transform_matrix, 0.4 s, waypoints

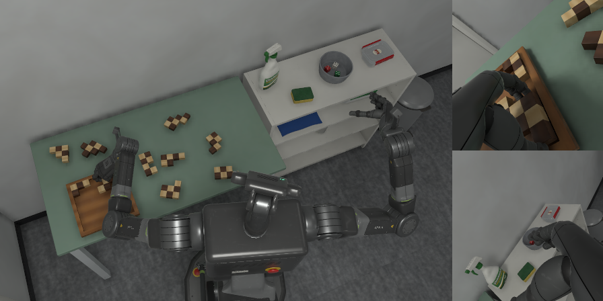R 401 -421 470, 67 60 -44, 63 -77 -9, 96, tips 15 -12 123, 21 106 124, 4 106 125, -13 107 122, -28 104 102. L 395 518 38, -3 0 -100, 32 -95 -1, 72, tips 15 -3 125, 23 -90 125, 6 -90 125, -10 -42 56, -22 -42 51. Base. Camera -336 146 1661, 44 -7 -89, -8 -100 3
right matrix: 0.395 0.627 0.671 0.401 0.215 -0.774 0.596 -0.421 0.893 -0.091 -0.441 0.470; gripper: 0.096; thumb: 0.015 -0.012 0.123; index: 0.021 0.106 0.124; middle: 0.004 0.106 0.125; ring: -0.013 0.107 0.122; little: -0.028 0.104 0.102
left matrix: 0.948 0.317 -0.027 0.395 0.317 -0.948 0.005 0.518 -0.024 -0.013 -1.000 0.038; gripper: 0.072; thumb: 0.015 -0.003 0.125; index: 0.023 -0.090 0.125; middle: 0.006 -0.090 0.125; ring: -0.010 -0.042 0.056; little: -0.022 -0.042 0.051
base: 0.000 0.000 0.000

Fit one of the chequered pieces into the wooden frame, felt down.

right matrix: 0.394 0.627 0.672 0.401 0.216 -0.774 0.595 -0.421 0.893 -0.089 -0.441 0.470
left matrix: 0.948 0.317 -0.027 0.396 0.317 -0.948 0.005 0.518 -0.024 -0.013 -1.000 0.031; gripper: 0.057; thumb: 0.015 -0.020 0.125; index: 0.023 -0.081 0.125; middle: 0.006 -0.079 0.124; little: -0.021 -0.041 0.051
